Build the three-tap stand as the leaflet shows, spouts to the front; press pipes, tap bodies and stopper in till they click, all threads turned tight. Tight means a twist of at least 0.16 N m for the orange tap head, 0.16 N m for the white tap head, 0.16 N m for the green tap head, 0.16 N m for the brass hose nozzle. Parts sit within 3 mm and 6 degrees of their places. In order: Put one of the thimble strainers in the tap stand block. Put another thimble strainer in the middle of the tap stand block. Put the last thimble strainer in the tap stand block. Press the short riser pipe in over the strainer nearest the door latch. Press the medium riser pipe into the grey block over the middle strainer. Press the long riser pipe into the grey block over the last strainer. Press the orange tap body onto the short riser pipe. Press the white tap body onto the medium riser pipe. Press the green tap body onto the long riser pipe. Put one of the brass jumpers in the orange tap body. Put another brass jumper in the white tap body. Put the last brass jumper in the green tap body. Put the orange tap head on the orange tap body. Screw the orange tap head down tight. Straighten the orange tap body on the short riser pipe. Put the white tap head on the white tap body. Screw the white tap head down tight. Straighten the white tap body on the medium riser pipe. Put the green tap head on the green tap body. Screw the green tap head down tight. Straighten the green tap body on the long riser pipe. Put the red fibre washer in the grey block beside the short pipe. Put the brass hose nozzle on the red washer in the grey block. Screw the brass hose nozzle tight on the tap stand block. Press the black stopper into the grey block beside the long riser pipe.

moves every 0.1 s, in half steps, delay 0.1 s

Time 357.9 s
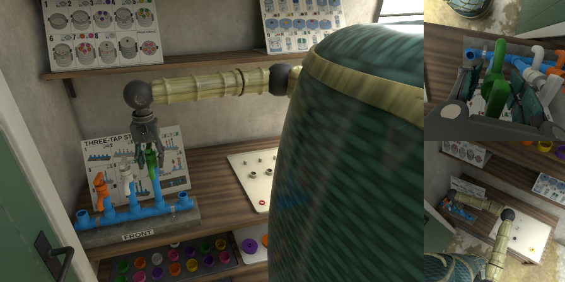C529 R444609415500600500400500491052e559554455

R500468500e498486500
R500434500e496468500
R500410498e496452500
R506406500
R536432506500508500500e528466512
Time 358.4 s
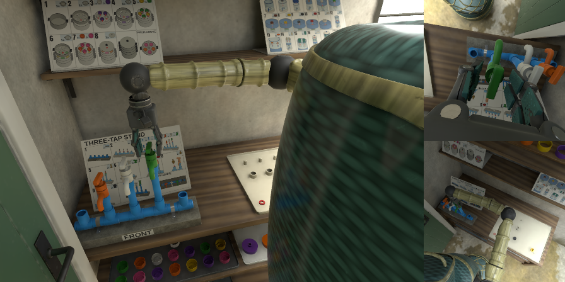C529 R445595415500600500400500491052e558548455

R572468515500516498500e566490527
R592504519500520500500e582506531
R596528521498520500486e590522531
R590548517498518498500e586532525
R584560517500518498500e584536521
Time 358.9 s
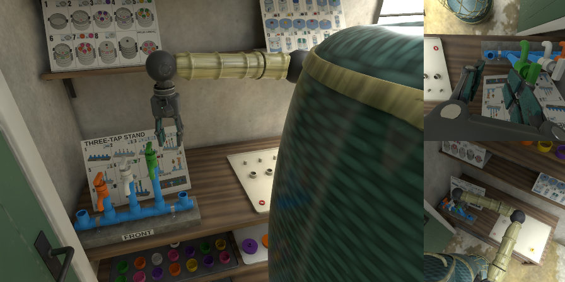C529 R467593420499600500400499508038e580547463

R580568515500518498500e582542517
R580568517498518498500e580540513
R578568515500516500500e578538509
R576568515500516500500e582536507
R576566515500516498500e580538503
